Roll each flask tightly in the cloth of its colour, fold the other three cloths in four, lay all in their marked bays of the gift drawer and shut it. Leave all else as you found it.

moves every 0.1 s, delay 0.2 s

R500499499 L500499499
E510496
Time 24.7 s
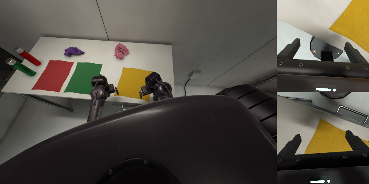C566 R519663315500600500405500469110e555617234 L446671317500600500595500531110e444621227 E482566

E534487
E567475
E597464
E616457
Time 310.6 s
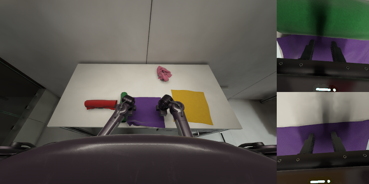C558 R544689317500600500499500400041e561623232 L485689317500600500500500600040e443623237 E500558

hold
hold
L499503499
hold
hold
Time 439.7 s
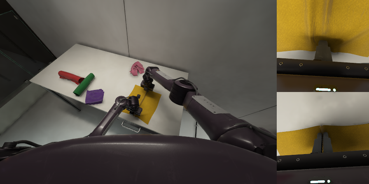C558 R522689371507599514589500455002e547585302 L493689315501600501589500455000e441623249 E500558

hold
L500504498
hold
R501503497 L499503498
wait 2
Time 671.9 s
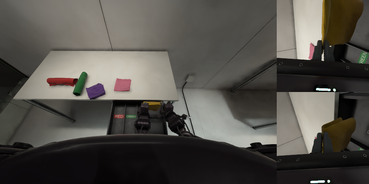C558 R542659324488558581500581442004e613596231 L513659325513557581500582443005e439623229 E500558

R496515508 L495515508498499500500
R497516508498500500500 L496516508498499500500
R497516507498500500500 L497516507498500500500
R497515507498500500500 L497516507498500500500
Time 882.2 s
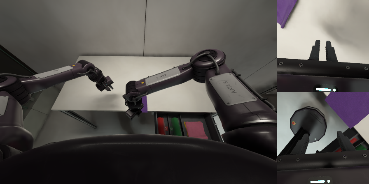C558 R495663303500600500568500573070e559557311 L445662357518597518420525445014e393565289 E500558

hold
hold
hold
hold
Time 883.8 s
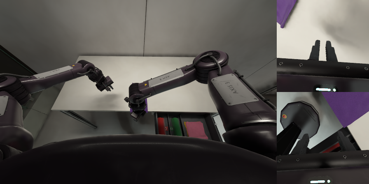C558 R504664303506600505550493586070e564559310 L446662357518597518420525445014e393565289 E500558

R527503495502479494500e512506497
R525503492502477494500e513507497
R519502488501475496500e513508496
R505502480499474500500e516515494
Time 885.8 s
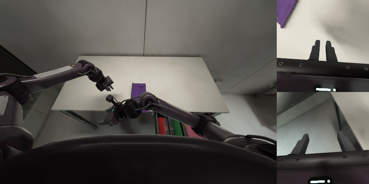C558 R451628297420559509534532589070e576615266 L446662357518597518420525445014e393565289 E500558

R511494529481527519500e495513453
R512497518481527519500e494510452
R514499513481526518500e493507452
R519503512481526517500e493503454
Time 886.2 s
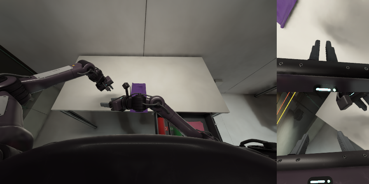C558 R456624313414542531551565556070e573621244 L445662357518597518420525445014e393565289 E500558

R525509512482526515500e493500455
R530514510483525513500e493497456
R535518508484525512500e493494458
R539521505485525510500e494491460
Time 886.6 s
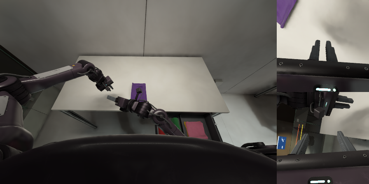C558 R465628319422534553547587513070e571621224 L445662358518597518420525445014e393565290 E500558

R541523501486524508500e494490463
R542524498487523506500e493488466
R543525494488522505500e494487468
R543525491489521503500
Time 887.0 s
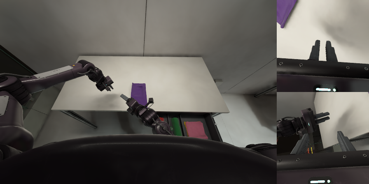C558 R483638321440538571532592477070e569616207 L445662358518597518420525445014e393565290 E500558

R541524488490520502500
R539522486491518502500
R537520485492516501500
R533518484493514500500
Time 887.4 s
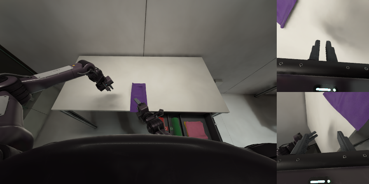C558 R501649317462548579517587454070e567610195 L445662358518597518420525445014e393565290 E500558

R530515484494512499500
R526513485495511499500
R521511487496509499500
R517508489496507499500
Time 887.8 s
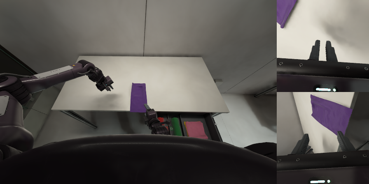C558 R515657310478557579506582443070e566604187 L445662358518597518420525445014e393565290 E500558

R513505491497505500500
R509503494499503500500
R504501497
hold
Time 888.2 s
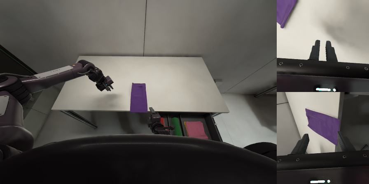C558 R522660306486561578501579439070e566602185 L445662358518597518420525445014e393565290 E500558

R501500499
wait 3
R500499499
hold
R500499500
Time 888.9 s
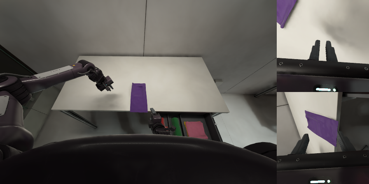C558 R523661306487561578501579439070e566602185 L445662358518597518420525445014e393565290 E500558

hold
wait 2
L502499499
L505500498500500499500
L510502496500501498500
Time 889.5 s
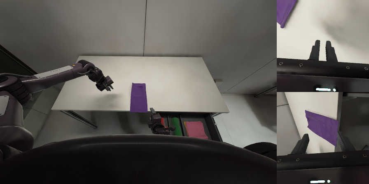C558 R522661306487561578501579439070e565602185 L445662358518597518420525445014e393565290 E500558

L516504495501502497500
L523506494501503496500
L529507491501503494500e505515499
L535508489502503493500e504519496
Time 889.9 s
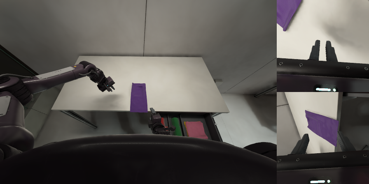C558 R522661306487561578501579439070e565602185 L451664357522596518420528447014e394567290 E500558

L539509487502504492500e506519497
L544508486502504490500e507520497
L547507483502503488500e507522495
L551505481502502487500e507525492
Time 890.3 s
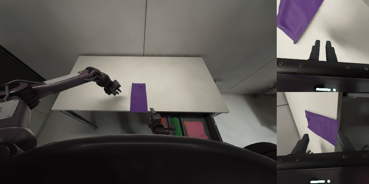C558 R522661306487561578501579439070e565602185 L466668352534592518421539452014e396576289 E500558

L553502480502502486500e509527490
L553499479502501485500e509528488
L553496479502499485500e509528485
L552492479502497484500e510530481
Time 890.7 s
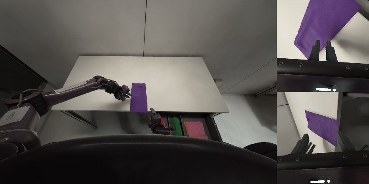C558 R522661306487561578501579439070e565602185 L489670344553583519429555456014e400587284 E500558

L548488481503495483500e510530477
L543485484503493483500e510529474
L538483486502492483500e512528471
L532481488502490484500e513528468
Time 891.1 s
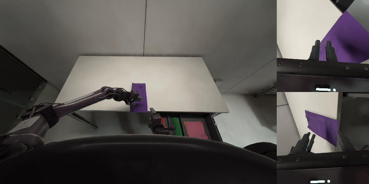C558 R522661306487561578501579439070e565602185 L511666335570567525448572454014e404600274 E500558

L525481490502489485500e512526465
L519481491502488486500e514524462
L514481492502487488500e516521459
L509482491503487490500e517518457
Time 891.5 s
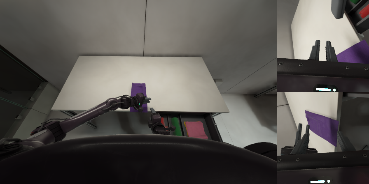C558 R522660306487561578501579439070e565602185 L524658331579548538474583450014e409612259 E500558

L505484490503487492500e518515455
L501486490503487494500e519512453
L495487491504487497500e520508453
L489491491503487499500e520504453
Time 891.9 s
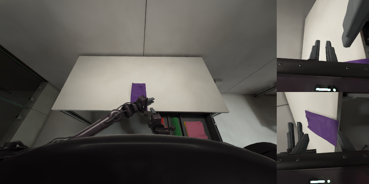C558 R522661306487561578501579439070e565602185 L527651327575535555496587450014e417619239 E500558

L483495492501486501500e521500453
L478498492500486503500e521496455
L474502492500486504500e520493457
L469506491498486506500e519490459
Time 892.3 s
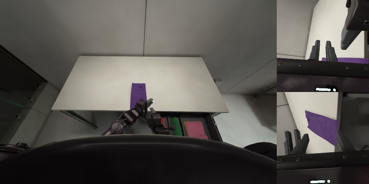C558 R522661307487561578501579439070e565602186 L521647324562533571506588453014e425619218 E500558

L466509489497487507500e518487462
L465511488496488508500e517485465
L465512486495489508500e517484469
L466512485495490508500e515484472
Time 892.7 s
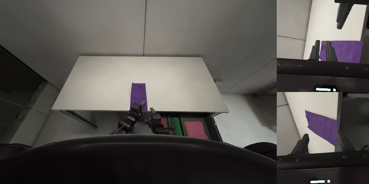C558 R522661307487561578501579439070e565602186 L507651320543541580507587451014e433613201 E500558

L467512485495491508500e514485476
L470512484494492508500e513485479
L473510484495493507500e511486482
L476509486495494506500e509487485
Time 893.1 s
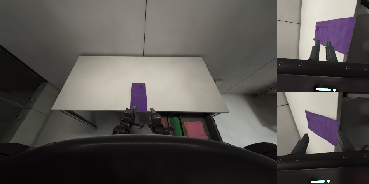C558 R522661307487561578501579439070e565602186 L492656314526552581504584445014e439606190 E500558

L480508488496495505500e508490489
L485506490497497504500e506492491
L490503493498498503500
L495501496499498502500
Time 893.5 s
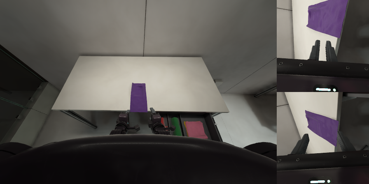C558 R522661307487561578501579439070e565602186 L482660308514559579501580440014e442601185 E500558

L498501498499499501500
hold
hold
hold
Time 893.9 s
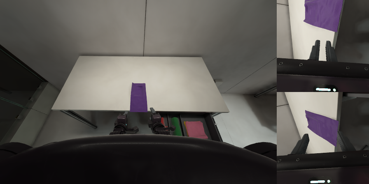C558 R522660307487561578501579439070e565602186 L480661306511561578500579438014e443600184 E500558

hold
L500499501
L499500501
L499500501
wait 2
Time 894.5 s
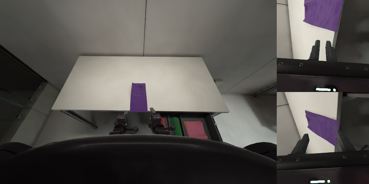C558 R522660307487561578501579439070e565602186 L480661306511561578501579438014e443601184 E500558

R499501499500501500493 L500501500501500500530
R499504499 L501503500
R497507500 L503507500
R496510501501500500493 L504511500501501500500
R495514501 L505515501
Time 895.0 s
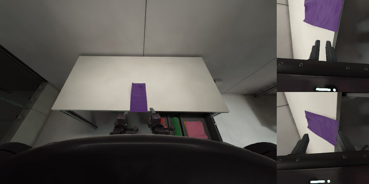C558 R522662307487561578500579439063e564603186 L480662307511561579501579439014e443601185 E500558

R494518501501500500493 L506517501502500500500
R493519501502501500500 L507518502502501500500
R493519501502501500494 L507519503502501500500
R494519502502501500500 L506519504502501499500
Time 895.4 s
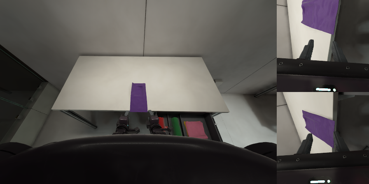C558 R519669307488559580500580440050e562605189 L482669307512559580500581441044e443604187 E500558

R494519504503501500500 L506519504502501499500
R495519504 L504519505503501500500
R496519505502501500500 L504519506503501500500
R497519506503501500500 L503519507502501500500e506508512
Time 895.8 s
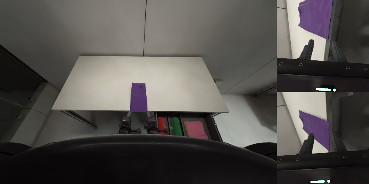C558 R516677309489556582499582443044e559608193 L485677309514556582500583444044e444608192 E500558

R498518507502501500500 L502518508502501500500
R499516510501501500500 L502516511502500500500
R500515513501500500500 L500514514501500500500
R500511516 L499511516
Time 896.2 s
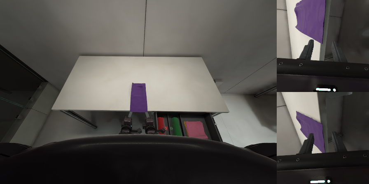C558 R515686312490554584498584446044e556612198 L487686313515553584499585447044e446612198 E500558

R500508517e493507514 L499508517
R500505515 L500505515
R499503512 L500503512
R500501508 L500501508
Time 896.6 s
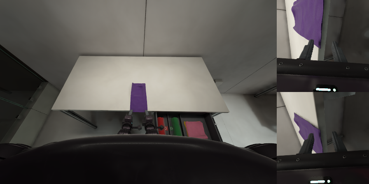C558 R515691319490553584498585447044e554616204 L486691320515552584499585447044e447616204 E500558

R500500504 L500500504
R500500501 L500500501
hold
hold
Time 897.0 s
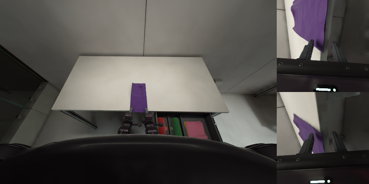C558 R515692322490553584498585447044e553617206 L486692323515552584499585447044e448617206 E500558

R500499499
hold
L500499498
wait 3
R500500499
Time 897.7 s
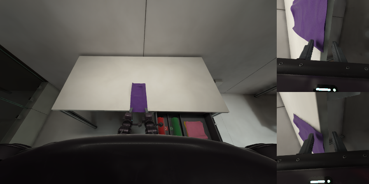C558 R515692323490553584498585447044e553617206 L486692323515552584499585447044e448617206 E500558

R500502499 L500501499
R500503499
R500503500 L500501499
R500502500 L500502499
R500502499
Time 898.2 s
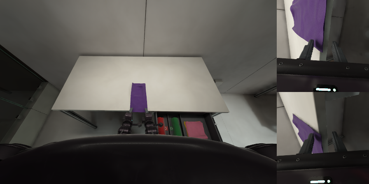C558 R515693323490553584498585447044e553617207 L486692323515552584499585447044e448617207 E500558

R500503497 L500501499
R500503496 L500501497
R500504494 L500501495
R500504493 L500501494
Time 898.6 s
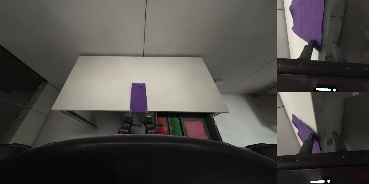C558 R515694322490552585498585447045e553617207 L487693323515552584499585447044e448617207 E500558

R500504493 L500501495
hold
L500501499
R501504497
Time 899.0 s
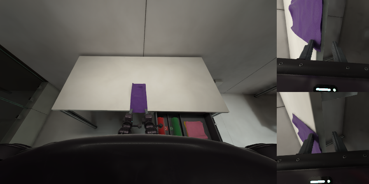C558 R515694321490552585498585448045e553617207 L486694321515552584499585447044e447616206 E500558

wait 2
L500500499
R501503497 L500499500
R501501497 L500498500
R501499497 L501496500
R501497498498500499500 L501494501
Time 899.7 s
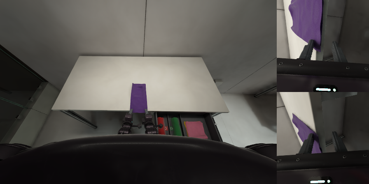C558 R515694321490552585498585448044e554617206 L486693321515552584499585447044e447616206 E500558

R500495499 L500493501
R500494499499500500500 L500495500
R500495499 L500495500500500501500
hold
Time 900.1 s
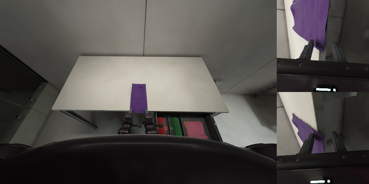C558 R515692320491554584499584446044e554616205 L486691322515553584499585447044e447616205 E500558

R500498499 L501498500
hold
L500499499
hold
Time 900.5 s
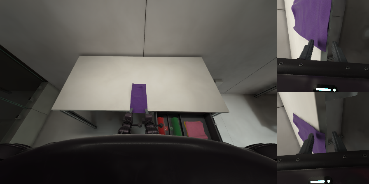C558 R515691320490554584499584446044e554616205 L487690322514553584498585447044e447616205 E500558

hold
R500499500500500500493 L500499499500500500493
hold
R500498499
R500497499501500500493 L500499498
R500497499501500500493 L500498498500500499493
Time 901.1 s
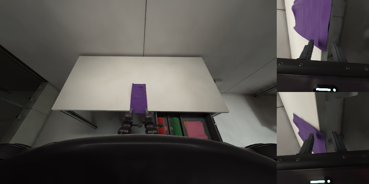C558 R515691321490554584499584446037e554616205 L487690322514553584498585447038e447616205 E500558

R500497499501500500493 L500498498
R500497499501499500493 L500498498500500500493
R500497499501499500493 L500498498
R500497499500500501493 L500498499500500500493
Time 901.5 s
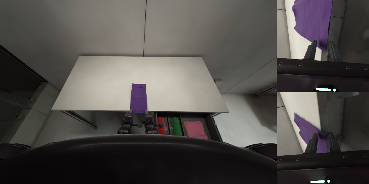C558 R515690321490553584499585447023e555616204 L487690321515553584499585447024e447616204 E500558

R500498499500500501493 L500499499
R500499499500500500494 L500500499500500500494
R500500499500500499496
L500499499500500500497
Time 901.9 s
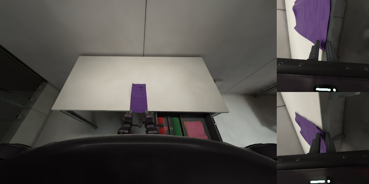C558 R515689320489553584499585447010e555616204 L487689321515553584499585447010e447615204 E500558

R500500500500500500497
L500500499500500500497
hold
hold
